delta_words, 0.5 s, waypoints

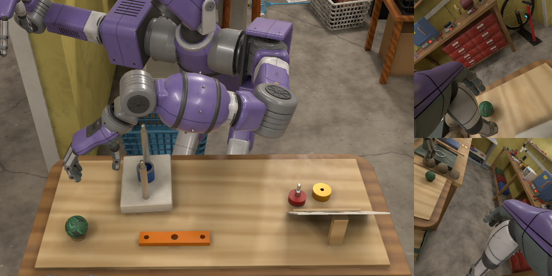R -479 673 1148, 0 100 0, -33 0 -94, 96, tips 15 -12 123, 21 106 124, 4 106 125, -13 107 122. L -235 777 799, 0 100 1, 99 -1 14, 63, tips 15 -8 124, 21 -85 125, 4 -86 126, -12 -86 122. Base. Camera 1827, 0 66 75, 100 0 0

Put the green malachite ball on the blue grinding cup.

R right 0 tipaway 0 L left 54 down 77 near 57 ccw 9 open 1t500500500i500499500m500499500r500500500 B500500500
